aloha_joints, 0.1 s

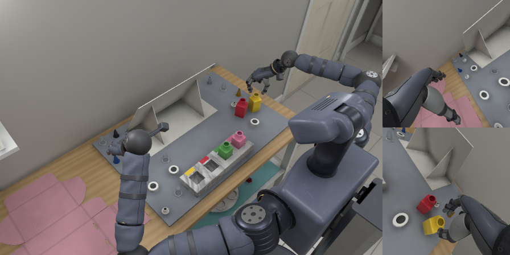R joints 93 77 -95 96 97 -51 -11, 550 -398 992, 0 0 -100, 89 46 0, 41, tips 15 19 125, 24 75 126, 6 75 125, -10 40 66, -21 39 60. L joints 67 62 -36 114 67 -97 38, 518 322 1129, 0 0 -100, -100 0 0, 96, tips 15 12 123, 21 -106 124, 4 -106 125, -13 -107 122, -28 -104 102. Torso joints 693. Base. Camera -85 600 1985, 50 -45 -74, -67 -74 1
[1.172, 1.080, -0.623, 1.983, 1.169, -1.701, 0.658, 1.00, 0.015, 0.012, 0.123, 0.021, -0.106, 0.124, 0.004, -0.106, 0.125, -0.013, -0.107, 0.122, -0.028, -0.104, 0.102, 1.625, 1.340, -1.655, 1.671, 1.699, -0.898, -0.194, 0.43, 0.015, 0.019, 0.125, 0.024, 0.075, 0.126, 0.006, 0.075, 0.125, -0.010, 0.040, 0.066, -0.021, 0.039, 0.060, 0.693, 0.000, 0.000, 0.000]

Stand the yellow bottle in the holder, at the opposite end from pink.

[1.165, 1.083, -0.623, 1.987, 1.167, -1.695, 0.660, 1.00, 0.015, 0.012, 0.123, 0.021, -0.106, 0.124, 0.004, -0.106, 0.125, -0.013, -0.107, 0.122, -0.028, -0.104, 0.102, 1.594, 1.339, -1.669, 1.669, 1.692, -0.856, -0.201, 0.40, 0.015, 0.020, 0.125, 0.024, 0.073, 0.126, 0.006, 0.073, 0.125, -0.010, 0.040, 0.066, -0.021, 0.040, 0.060, 0.696, 0.000, 0.000, 0.000]
